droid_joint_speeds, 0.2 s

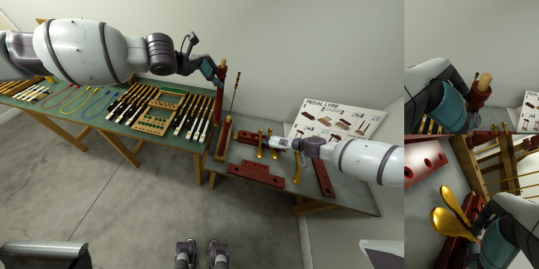R joints 71 72 -97 96 -14 6 34, 639 -416 65, 59 -10 -80, 26 96 6, 2, tips 24 42 133, 27 73 136, 9 56 78. L joints 112 47 -100 120 54 -34 106, 658 -53 477, -6 -73 -68, -100 7 1, 10, tips 22 -37 153, 23 -79 154, 9 -56 79. Torso joints 525. Base. Camera 155 2 790, 59 2 -81, 3 -100 0

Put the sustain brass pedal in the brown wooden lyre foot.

[-0.21, -0.05, 0.19, -0.06, 0.05, -0.01, -0.09, 1.00, 0.000, 0.000, 0.000, 0.000, 0.000, 0.000, 0.000, 0.000, 0.000, 0.00, 0.00, 0.00, 0.00, 0.00, 0.00, 0.00, 1.00, 0.000, 0.000, 0.000, 0.000, 0.000, 0.000, 0.000, 0.000, 0.000, 0.000, 0.000, 0.000, 0.00]
